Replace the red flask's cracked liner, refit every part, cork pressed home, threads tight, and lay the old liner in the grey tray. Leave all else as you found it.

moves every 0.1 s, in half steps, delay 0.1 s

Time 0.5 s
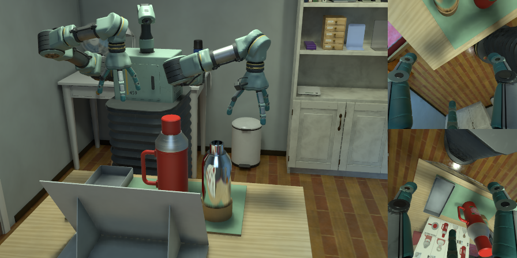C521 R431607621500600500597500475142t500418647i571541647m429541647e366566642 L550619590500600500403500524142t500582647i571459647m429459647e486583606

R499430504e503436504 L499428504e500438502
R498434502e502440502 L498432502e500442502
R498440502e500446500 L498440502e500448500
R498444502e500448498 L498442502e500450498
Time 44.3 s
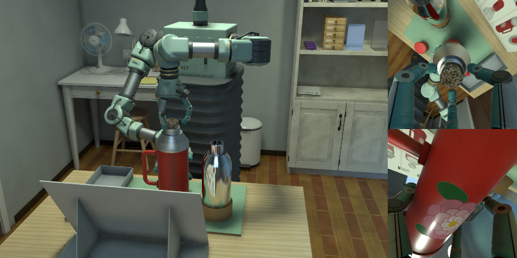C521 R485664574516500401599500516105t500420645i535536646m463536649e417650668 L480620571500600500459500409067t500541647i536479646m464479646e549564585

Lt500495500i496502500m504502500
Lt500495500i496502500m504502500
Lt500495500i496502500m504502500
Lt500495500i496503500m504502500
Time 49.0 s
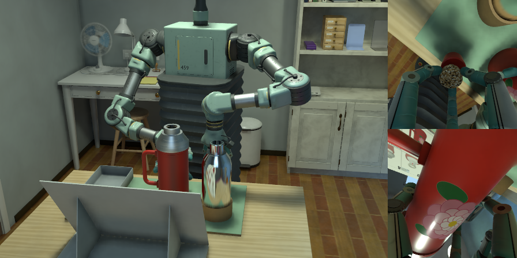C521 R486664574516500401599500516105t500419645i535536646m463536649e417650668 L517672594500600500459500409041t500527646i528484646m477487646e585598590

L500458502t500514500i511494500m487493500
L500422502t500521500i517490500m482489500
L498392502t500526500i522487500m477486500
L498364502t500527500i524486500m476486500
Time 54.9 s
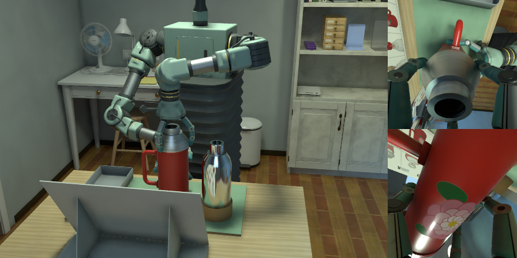C521 R485664574516500401599500516105t500419645i535536646m463536649e417650668 L480638572500600500443500582103t500557647i554471647m447470647e548567584

Rt501546504 L500496500500350500500
Rt501546504 L502496498500350500500
Rt501546504 L502496500500350498500
Rt501546504 L502496500500348498500
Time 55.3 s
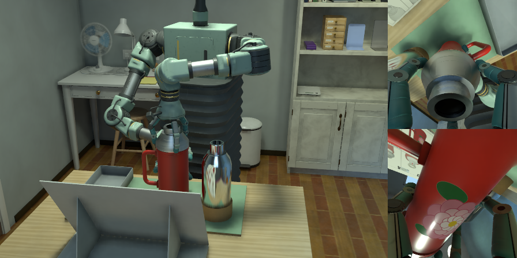C521 R486664574516500401599500516105t500419645i535536646m463536649e417650668 L480638571499600500400499509103t500557647i554471647m447470647e549572584

Rt501546504 L504496499500348498500
Rt501546504m521466493 L504496501500348500500
Rt501546504 L506496501500350500500e502536498
Rt501547504 L505496503500350500500
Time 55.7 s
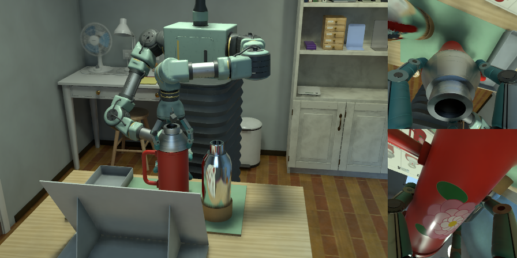C521 R486664574516500401599500516105t500420645i535536646m463536649e417650668 L480638571500600500429500429103t500557646i554471647m447470647e549575583

Rt501547504 L505498503502350500500
Rt501547504 L505498505502350500500
Rt501547504 L505496505502350500500
Rt501547504 L506496507500350500500
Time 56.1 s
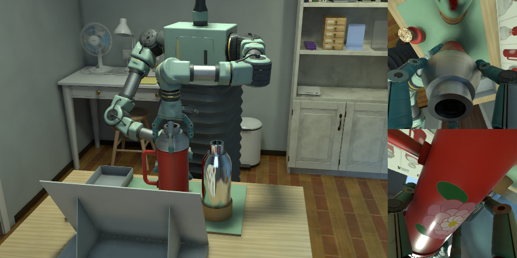C521 R486664574516500401599500516105t500420645i535536646m463536649e417650668 L481638570500600500509500400103t500557646i553471647m446470647e550581583

Rt501547504 L504496507500348500500
Rt501547504 L504496507500348500500e493542504
Rt501547504 L502496508500350500500e493546506
Rt501547504 L502496508500350500500
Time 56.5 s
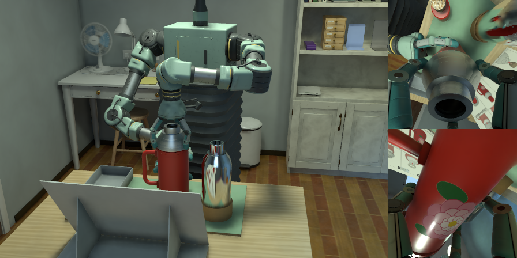C521 R486664574516500401599501516105t500420645i535536646m463536649e417650668 L481637571500600500582500443103t500557647i553470647m446470647e550587584

Rt501547504 L500496508500350500500
Rt502547504 L499498506500350502500
Rt502547504 L499496506500358500500e487526505
Rt502547504 L499496506500372500500
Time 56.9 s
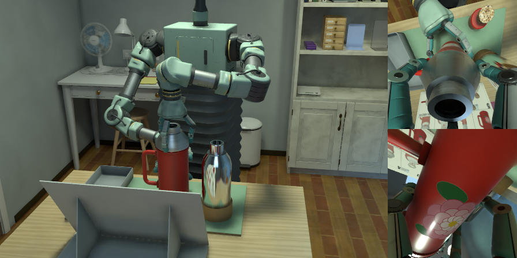C521 R486664574516500401599500516105t500420645i535536646m463536649e417650668 L481637572500600500596500526103t500556646i553470647m446470647e548594585

Rt502547504 L499498504500410500500
Rt502547504 L499498504
Rt502547504
Rt502547504
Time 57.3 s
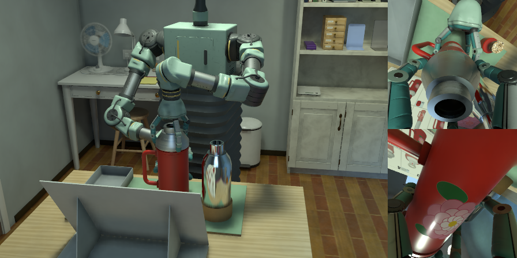C521 R486664574516500401599500516105t500420645i535536646m463536649e417651668 L481637572500600501565499576103t500556646i553470647m446470647e547597585

Rt502547504
Rt502547504
Rt502547504 Lt500480498i471514497m528516497
Rt502547504 L501496504t500498500i497501500m503502500
Rt502547504 Lt500501500i501499500m499499500
Rt502547504m521467493 L500494502t500503500i502499500m498499500
Rt502547504 L500494502498516500500t500504500i503499501m498499501
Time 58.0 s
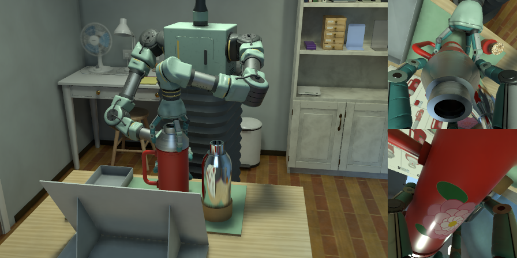C521 R485664574516500401599500516105t500420645i535536646m463536649e417651668 L481637572500600501565499576108t500558646i555468647m444468646e547597585

Rt502547504 L502496502498552500500t500510500i506497501m495497501
Rt502547504 L502496502498594500500t500511500i508496500m493495500
Rt502547504 L502498500500626500500i504497499m496497500
Rt502547504 L502498500500642500500i500500499m500500499
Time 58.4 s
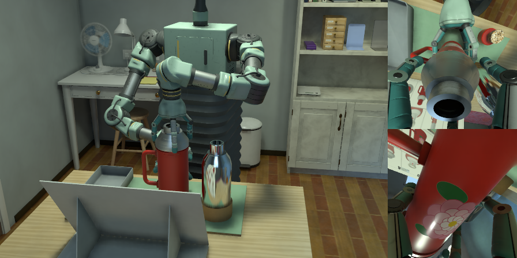C521 R485664574516500401599500516105t500420645i535536646m463536649e417651668 L481637572500600500586500551124t500568647i561465647m438465647e548595585

Rt502547504 L502498498500646500500m502501500
Rt502547504 L502498498500648500500
Rt502547504 L500496498500650500500
Rt502547504 L498496498500650500500
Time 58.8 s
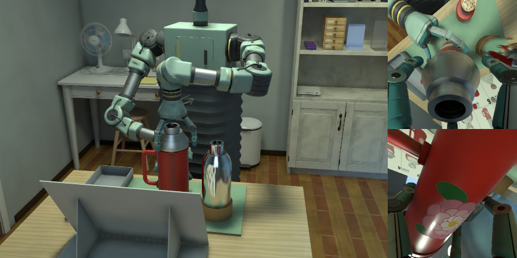C521 R485664574516500401599500516105t500420645i535536646m463536649e417651668 L481637571500600500595500469124t500570646i560465647m439465647e550588584

Rt502547504 L498496500500650500500
Rt502547504 L498498500500650500500
Rt502547504 L496498503500650500500
Rt502547504 L496498501500650500500
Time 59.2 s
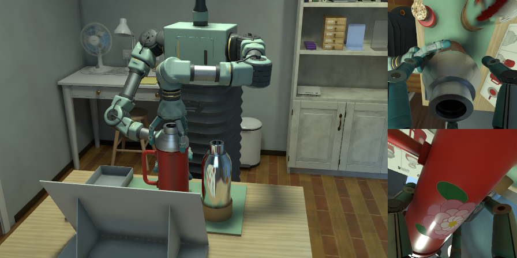C521 R485664574516500401599500516105t500420645i535536646m463536649e417651668 L481637571500600500537500407124t500570646i560465647m439465647e550581583

Rt502547504 L495498503500650500500
Rt502547504 L496496503500650500500
Rt502547504 L497496505500650500500
Rt502547504m520467494 L497498505500650500500
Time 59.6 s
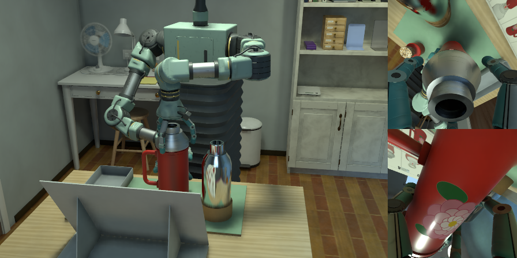C521 R485664574516500401599500516105t500419645i535536646m463536649e417651668 L480637571500600500462500407124t500570646i560465647m439465647e549575583

Rt502547504 L497498507500650500500
Rt502547504 L499498506500650500500
Rt502547504 L499496506500650502500
Rt502547504 L499496506500650502500
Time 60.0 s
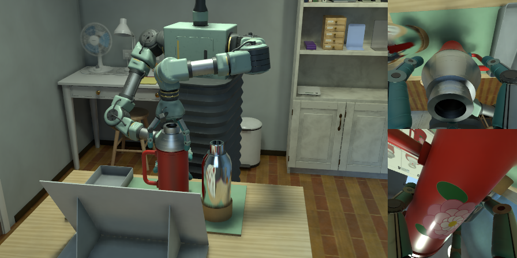C521 R485664574516500401599500516105t500419645i535536646m463536649e417651668 L480637571500600500402500480124t500570646i560465647m439465647e548570584

Rt502547504 L501496506500650500500
Rt502547504 L502498508500650500500e492488502
Rt502547504 L504498507500650500500
Rt502547504 L504498507500650500500
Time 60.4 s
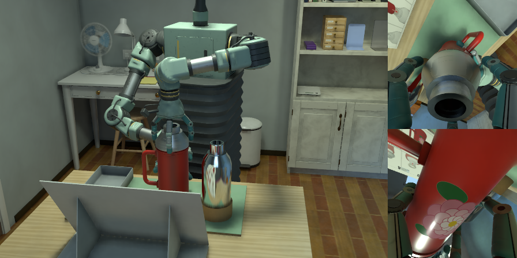C521 R485664574516500401599500516105t500420645i535536646m463536649e417651668 L480637572500600500422500563124t500570646i560465647m439465647e548566584

Rt502547504 L505498505500650500500
Rt502547504 L503498504500650500500
Rt502547504 L503498504500650500500
Rt502547504 L503498504500646500500
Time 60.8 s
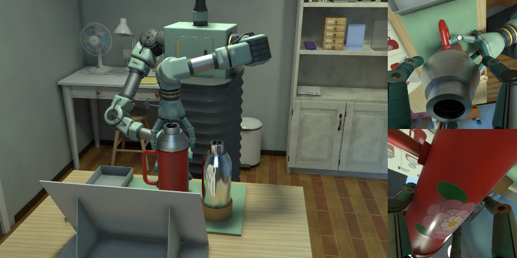C521 R485664574516500401599500516105t500419645i535536646m463536649e417650668 L480637572500600500498500600124t500570646i560465647m439465647e548564585

Rt502547504 L505498503500636500500
Rt502547504 L504496501500610500500
Rt502547504 L502498502500568500500
Rt502547504
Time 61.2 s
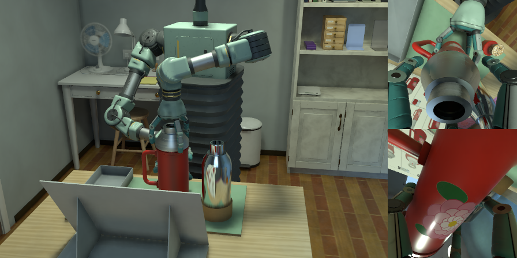C521 R485664574516500401599500516105t500419645i535536646m463536649e417650668 L481638572500600500562500579124t500570646i560465647m439465647e548561585

Rt502547504
Rt502547504
Rt502547504
Rt502547504 Lt500497500i497502500m502501500
Rt502547504 L501496504t500488500i490506500m510505500
Rt502547504 L501494504i490506500
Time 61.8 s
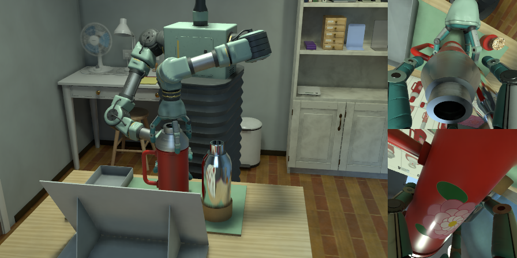C521 R485664574516500401599500516105t500419645i535536646m463536649e417650668 L481638572500600500572500570123t500570646i560466647m439465647e548561585

Rt502548504 Lt500491500i490506500m510506500
Rt502547504 Lt500495500i501499500m499499500
Rt502547504 Lt500498500
Rt502547504 Lt500495501i483509500m517509500
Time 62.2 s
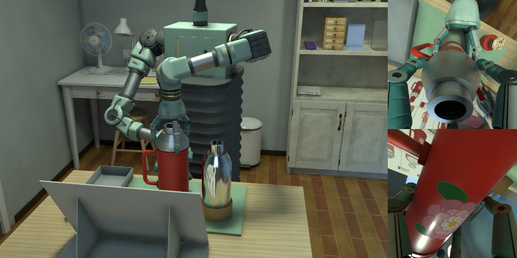C521 R485664574516500401599500516106t500420645i535536646m463536649e417650668 L481638572500600500572500570107t500559646i554469646m445468647e548561585

Rt502548504 Lt500481500i463521495m537522496
Rt502548504 L500496502500496500500t500468496i449529485m551530486
Rt502548504 L501496504500466500500t500467495m550527487
R500496502500502500500t502547504 L499496504500426500500i451526486
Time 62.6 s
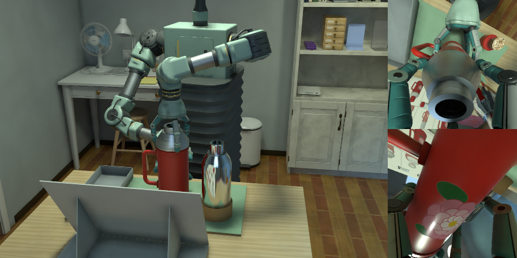C521 R486664574516500401599501516106t500420645i535536646m463536649e417650668 L481637572500600500571500570104t500558647i553471647m446471647e548560585

Rt502548504 L499496506500388500500
R500496500502504500500t502548504 L497496505500364500500
R500496500502504500500t502548504 L499496504500354500500e501524496
Rt502548504 L496496503500350500500
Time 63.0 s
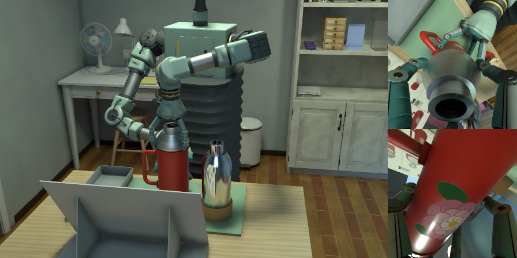C521 R485664574515500401599501515106t500420645i535536646m462536649e418651668 L481637572500600500536500593103t500558647i553471647m447470647e548562585

R502496500500504500500t502548504 L498496502500350500500
R502496500500504500500t502548504 L498496502500350500500
R502496502500504500500t502548504 L498496502500350500500
R502496502500504500500t502548504 L498496500500348498500
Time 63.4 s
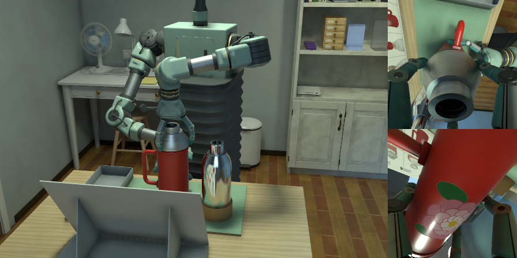C521 R485664574513500401599501513106t500420645i535536646m462536649e419651668 L480637572500600501443499582103t500558647i554471647m447470647e548565584

R502496502500504500500t502548504 L500496500500348498500
R502496502500504500500t502548504 L500496500500348498500
R502496502500504500500t502548504m520467494 L502496500498350500500i450525486e497528496
Rt502548504 L502496500500350500500
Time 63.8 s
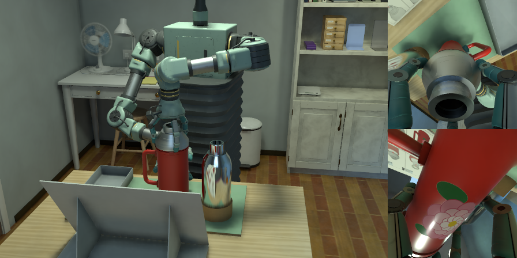C521 R486664574511500401599500511106t500419645i534536646m462536649e420652668 L480637571500600500402500520103t500558647i554472647m447470647e549568584

R500496502500504500500t502548504 L504496501500350500500
Rt502548504 L504496501500348500500
R500496502500504500500t502548504 L504496501500348498500
R500496502500504500500t502548504 L502496502500350498500
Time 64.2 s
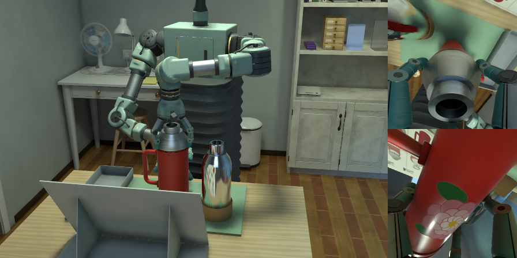C521 R486664574510500400600500510106t500420645i535536646m462536649e421653668 L480637571499600500429499429103t500558647i553472647m447471647e550573583

R500496502500506500500t502548504 L505496503502350500500e498534498
Rt502548504 L505496503500350500500
R500496502500504500500t502548504i473462487 L505496505500348500500
R498496502500504500500t502548504 L503496505500350500500
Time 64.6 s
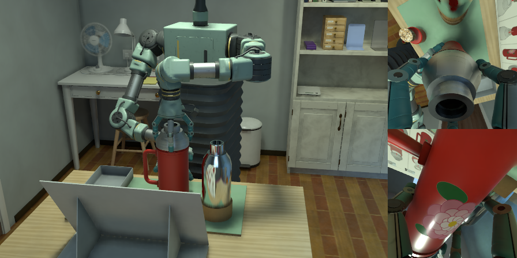C521 R486664573507500400600501507106t500420645i534536646m462536649e422654669 L481637570500600500509500400103t500558647i553471647m447471647e550578583

R498496502t502548504 L503496505502350500500i450524486m549525487
R498496502500504500500t502548504 L504496507500350500500
R498496502500504500500t502548504 L502496508500348500500e495542503
R498496502500506500500t502548504 L502496508500348500500e491548504
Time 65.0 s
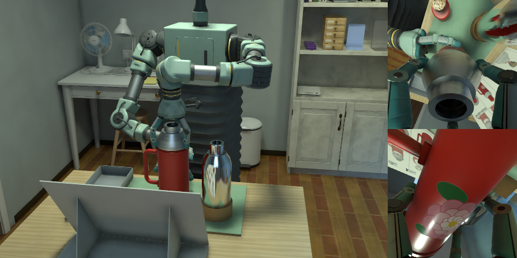C521 R486664573506500400600501506106t500420645i535536646m462536649e423654669 L481636571500600500575500434103t500558647i553471647m447471647e550583583

R498496500t502548504 L500494508500350502500e491542504
Rt502548504 L499494506500352500500e487538505
R500496500500504498500t502548504 L499492506500366500500
Rt502548504 L499490504500382500500
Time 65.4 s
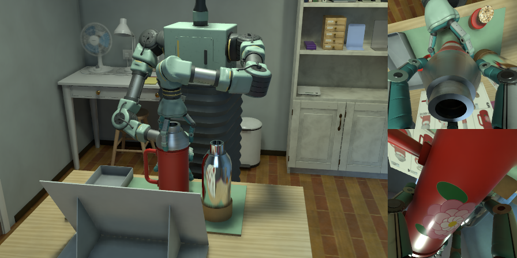C521 R486664574504500400600501504106t500420645i535536646m462536649e425655669 L481636572500600500597500526103t500558647i553471647m447470647e549590584

Rt502548504 L499490506500410500500e485536507
R498496502502502500500t502548504 L499492506500446500500e487530507
Rt502548504m519467494 L499496504500476500500
Rt502548504
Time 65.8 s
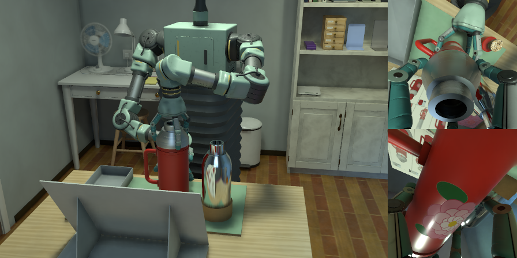C521 R486664573502500400600500502106t500420645i535536646m462536649e426655669 L481635572500600500566500575103t500558647i553471647m447470647e547595585

Rt502548504
Rt502548504 L501498504
Rt502548504 L501496504
Rt502548504 L501480504
Rt502548504 L501460504500502500500
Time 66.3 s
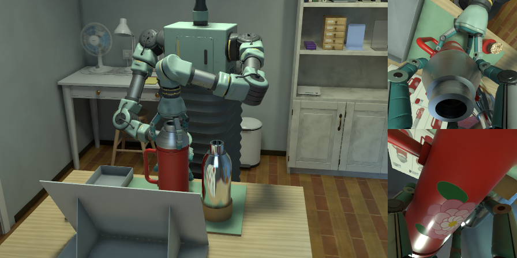C521 R486664573502500400600500502106t500420645i535536646m462536649e426655669 L481635572500600500564500577103t500558647i553471647m447470647e547596585

Rt502548504 L501426504500516500500
R500496502500500500500t502548504 L500406502498534500500
Rt502548504 L502406502498554500500i449525486m550524487e500408492
Rt502548504 L509426504500568500500
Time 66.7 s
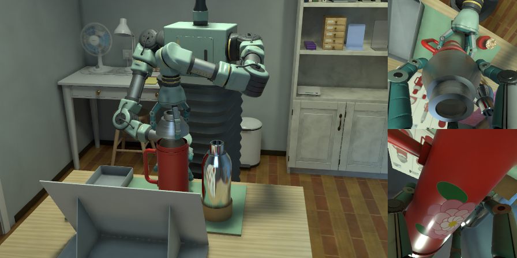C521 R486664573502500400600500502106t500420645i534536646m462536649e426655669 L481626572500600500570500572103t500558647i553471647m447471647e547588584

Rt502548504 L534456505500576500500
Rt502548504 L561478508502578500500
Rt502548504m519468494 L596492509500578500500
Rt502548504 L625496511500578500500
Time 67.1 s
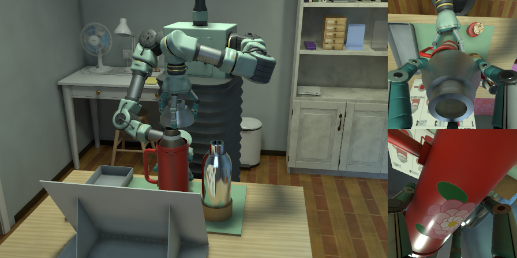C521 R486664573502500400600500502106t500419645i534536646m462536649e426655669 L487617572500600500595500532103t500558647i553471647m447470647e552578583

Rt502548504 L643496511500578500500
Rt502548504 L650496514502580500500
Rt502548504 L650496514502580500500
Rt502548504 L644498515500580500500
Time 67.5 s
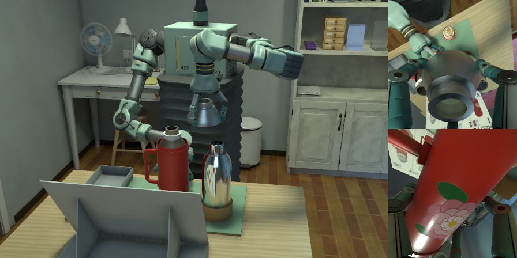C521 R486664573502500400600501502106t500419645i534536646m462536649e426655669 L511617574500600500599500486103t500558647i553471647m447470647e575575585

Rt502548504 L625514513500578500500
Rt502548503i473462486 L599534512500578498500
Rt502548503 L563570507500574498500
Rt502548503 L532602506500566498500
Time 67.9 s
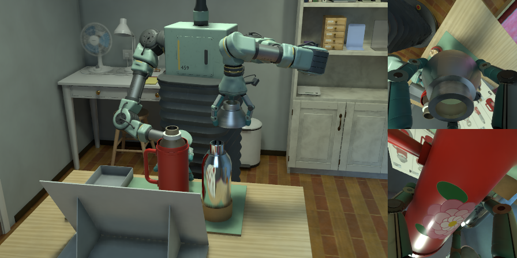C521 R486664573502500400600501502105t500419645i534536646m462536649e426655669 L532620575499600500582500443103t500558647i553471647m447470647e597574593

Rt502548504 L511632504502546498500
Rt502548504 L503646504
Rt502548504 L500652502500508500500
Rt502548504 L501654504
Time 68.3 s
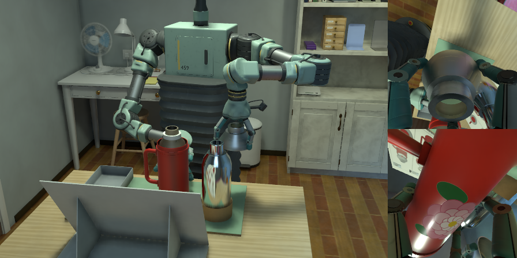C521 R486664573502500400600500502105t500420645i534536646m462536649e426655669 L534643575501600501565500424103t500558647i553471647m447470647e601584595

Rt502549504 L499656504
Rt502549504 L499654504
Rt502549504 L499650504
Rt502549504 L499640504
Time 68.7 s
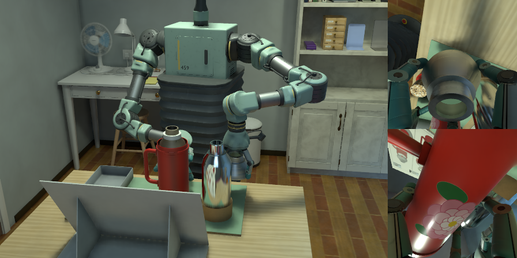C521 R486664573502500400600501502105t500420645i534536646m462536649e426655669 L534669575500600501565501424103t500558647i553471647m447470647e600598597

Rt502549504 L499614504
Rt502549504 L499582504
Rt502549504 L500544502
Rt502549504 Li449525485m550523486
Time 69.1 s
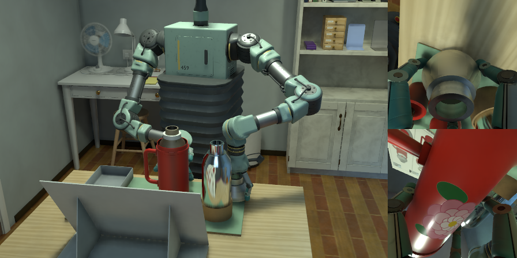C521 R486664573502500400600501502105t500420645i534536646m462536649e426655669 L534689575500600501565500424103t500558647i553471647m447470647e598610599

Rt502549504
Rt502549503
Rt502549503
Rt502549504
Rt501528506i480479494m515486498 Lt500482499i470514497m529514497
R498494502t500502501i498498500m501498500 Lt500498500i497501500m503501500
Rt500499500i501500500m499500500 Lt500501500i501499500m499499500
Rt500498499i503501500m497500500 L499498504t500503500i502499500m498499500
